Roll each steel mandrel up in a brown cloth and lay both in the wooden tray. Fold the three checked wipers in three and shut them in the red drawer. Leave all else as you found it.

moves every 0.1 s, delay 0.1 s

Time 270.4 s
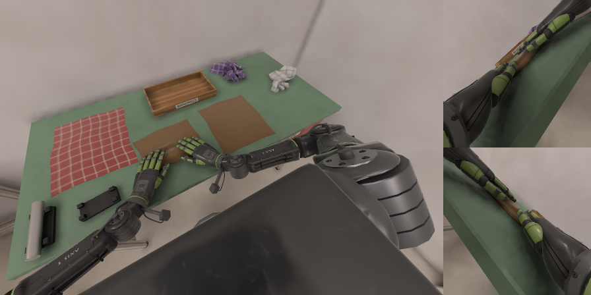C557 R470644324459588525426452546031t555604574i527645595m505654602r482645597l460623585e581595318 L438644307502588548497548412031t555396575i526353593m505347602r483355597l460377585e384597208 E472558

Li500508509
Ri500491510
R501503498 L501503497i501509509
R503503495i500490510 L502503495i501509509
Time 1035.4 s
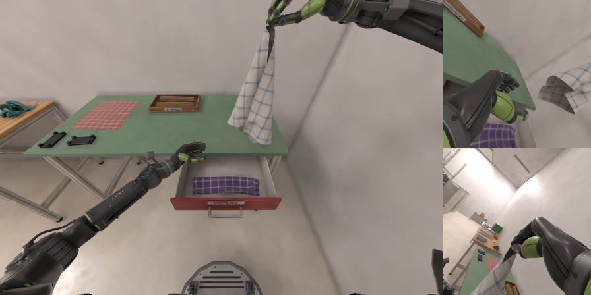C544 R528510364418557508443418505000t513544624i520550625m503549626r488547622l472549610e596516291 L479614360600500508508500400060t515491624i521415626m504415625r487416622l473413609e394608267 E500545

L500498499t500497500m500501500r500501500l500502500
L502495500500501500500t500493500i500511500m500511500r500511500l500506500
L505491501500502500500l500506500
L506489501501502500500t500495500i500504500m500505500r500505500l500506500
L507488501501502500500t500496500i500503500m500503500r500502500l500505500e497490512
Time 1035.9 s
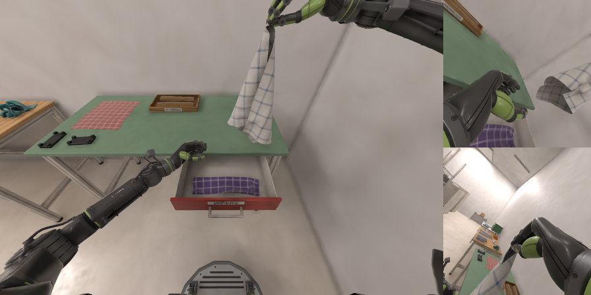C544 R528510364418557508443418505000t513544624i520550625m503549626r488547622l472549610e596516291 L480611360600500507507500400045t515485624i521425626m504425625r487425622l473419609e394607268 E500545

L508488501500502500500l500504500
L508487502500502500500t500501500i500502500m500501500
L508487502500502500500t500495499i500504499m500502499e498487514
L509487502500503500500t500498500i500501500m500500499
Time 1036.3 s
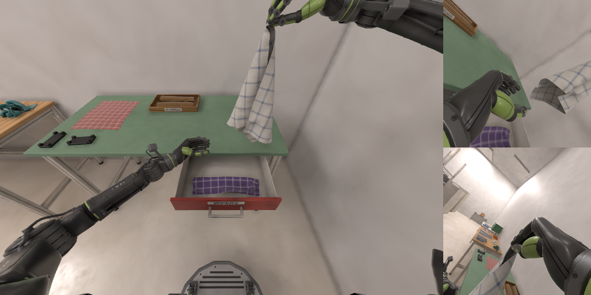C544 R528509364418557508443418505000t513544624i520550625m503549626r488547622l472549610e596516291 L484606361600500503503500400041t515482624i521426626m504427625r487426622l472424609e393603273 E500545

L509487502500503500500t500496500i500502500m500501500
L510487501500503500500t500500501i500498500m500499500
L511487501500503500500i500499500e500486515
L512488501t500501500m500499500e501485516
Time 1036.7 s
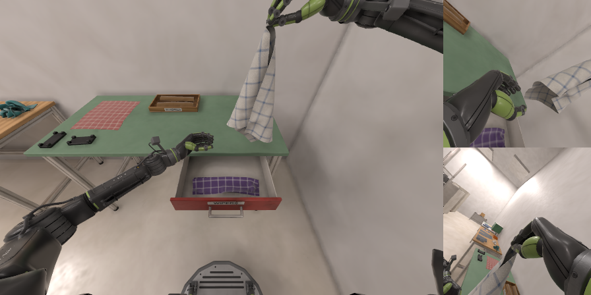C544 R528510364418557508443418505000t513544624i520550625m503549626r488547622l472549610e596516291 L488601362600500499499500400037t515479624i521427625m504427625r487426622l472424609e392598278 E500545

L512488501500502501500e502487514
L513488500500503500500e504489514
L513489501500503500500
L513490501500503500500
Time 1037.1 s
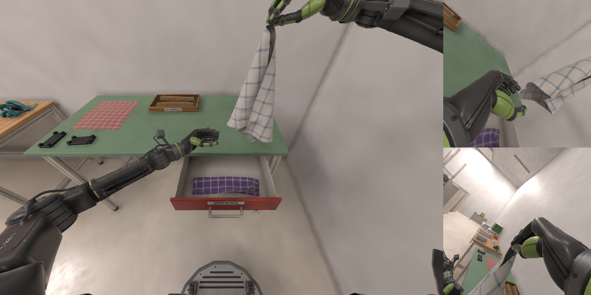C544 R528509364418557508443418505000t513544624i520550625m503549626r488547622l472549610e596516291 L494596363600500495495500400038t515480624i521427625m504426625r487426622l472424609e393592284 E500545

L513491500500503500500
L514491499500503500500
L514492499500503500500
L514493499
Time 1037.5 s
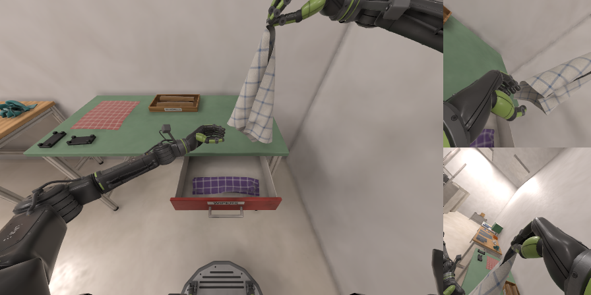C544 R528509364418557508443418505000t513544624i520550625m503549626r488547622l472549610e596516291 L500593363600500490490500400038t515480624i521427625m504426625r487426622l472424609e395589289 E500545

L515495498501501500500
L515496498
L516496498500500500500
L517496498
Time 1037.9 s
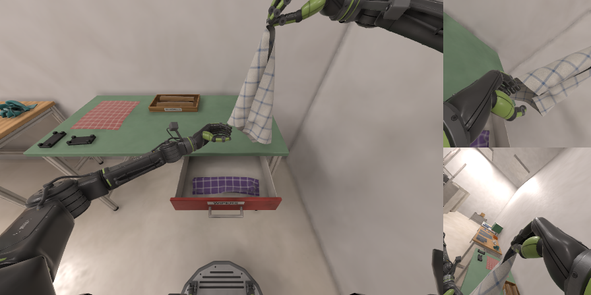C544 R528509364418557508443418505000t513544624i520550625m503549626r488547622l472549610e596516291 L507591362599500489489500401038t515480624i521427625m504426625r487426622l472424609e399588292 E500545

L517497497
L516497498
L515497498
L513497498
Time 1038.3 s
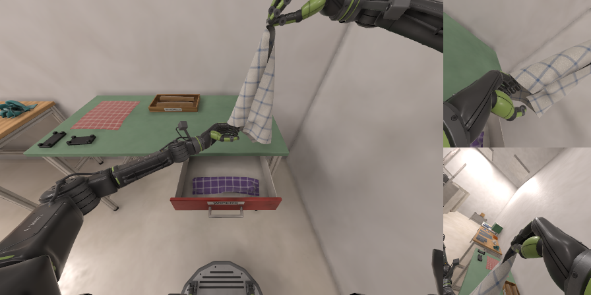C544 R528509364418557508443418505000t513544624i520550625m503549626r488547622l472549610e596516291 L514590362599500489489500401038t515480624i521427625m504426625r487426622l472424609e404589295 E500545

L512496497
L511495498
L510495498
L509494498
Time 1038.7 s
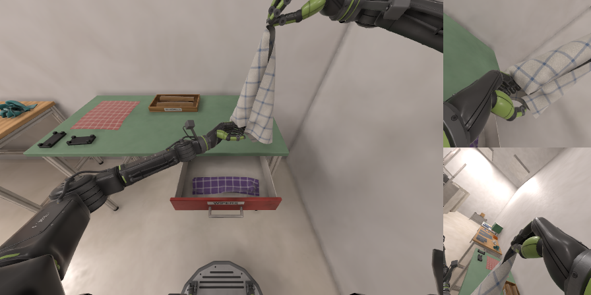C544 R528509364418557508443418505000t513544624i520550625m503549626r488547622l472549610e596516291 L519589361599500489489500401038t515480624i521427625m504426625r487426622l472424609e407589297 E500545

L507493498
L506492498
L503494498
hold
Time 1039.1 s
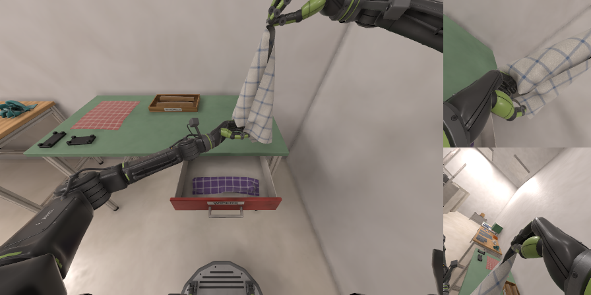C544 R528509364418557508443418505000t513544624i520550625m503549626r488547622l472549610e596516291 L523586361599500489489500401038t515480624i521427625m504426625r487426622l472424609e409589299 E500545

L499499499
hold
hold
hold
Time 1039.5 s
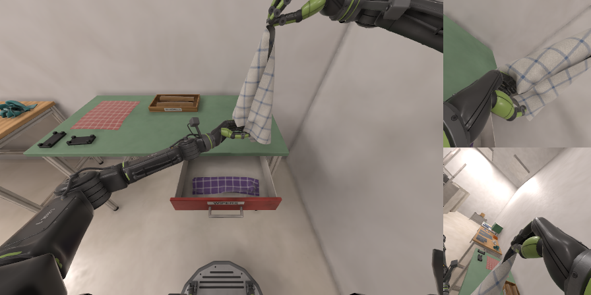C544 R528509364418557508443418505000t513544624i520550625m503549626r488547622l472549610e596516290 L523586361599500489489500401038t515480624i521427625m504426625r487426622l472424609e409588299 E500545

hold
hold
hold
hold
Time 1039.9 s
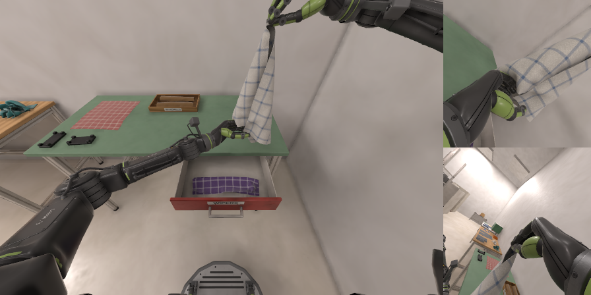C544 R528509364418557508443418505000t513544624i520550625m503549626r488547622l472549610e596516290 L523586361599500489489500401038t515480624i521427625m504426625r487426622l472424609e409588299 E500545

hold
hold
hold
hold
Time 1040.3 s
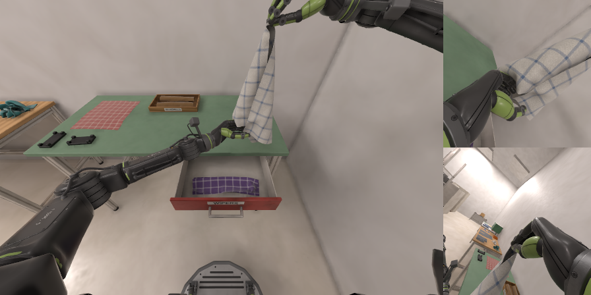C544 R528509364418557508443418505000t513544624i520550625m503549626r488547622l472549610e596516290 L523586361599500489489500401038t515480624i521427625m504426625r487426622l472424609e409588299 E500545

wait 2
L498498498t500498500i500503500m500502500r500503500l500503500
Lt500495500i500505500m500504500r500505500l500506500
Li500505500m500504500r500505500
L500499499t500496500i500506500m500504500r500505500l500505500
